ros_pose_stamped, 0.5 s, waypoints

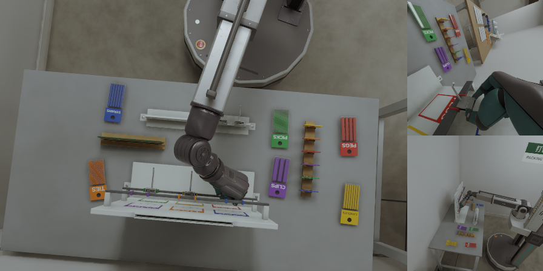R 784 140 963, 57 14 -81, -26 97 -1, 6, tips 15 27 122, 16 64 122, 7 32 70, -8 28 64, -17 31 57. Base. Camera 757 50 2066, -9 -3 -99, -34 94 0
pose: {position: {x: 0.7841, y: 0.1401, z: 0.9633}, orientation: {x: -0.127, y: 0.943, z: 0.034, w: 0.306}}
gripper: {position: 0.0061}
thumb: {thumb_x: 0.0152, thumb_y: 0.0270, thumb_z: 0.1217}
index: {index_x: 0.0155, index_y: 0.0638, index_z: 0.1223}
middle: {middle_x: 0.0071, middle_y: 0.0322, middle_z: 0.0699}
ring: {ring_x: -0.0077, ring_y: 0.0281, ring_z: 0.0644}
little: {little_x: -0.0169, little_y: 0.0308, little_z: 0.0567}
base: {forward: 0.0000, left: 0.0000, turn_left: 0.000}

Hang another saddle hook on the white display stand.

pose: {position: {x: 0.7852, y: 0.1409, z: 0.9481}, orientation: {x: -0.125, y: 0.948, z: 0.029, w: 0.292}}
gripper: {position: 0.0000}
thumb: {thumb_x: 0.0152, thumb_y: 0.0286, thumb_z: 0.1213}
index: {index_x: 0.0155, index_y: 0.0620, index_z: 0.1214}
middle: {middle_x: 0.0071, middle_y: 0.0322, middle_z: 0.0696}
ring: {ring_x: -0.0077, ring_y: 0.0277, ring_z: 0.0639}
little: {little_x: -0.0164, little_y: 0.0308, little_z: 0.0575}
base: {forward: 0.0001, left: 0.0000, turn_left: 0.000}
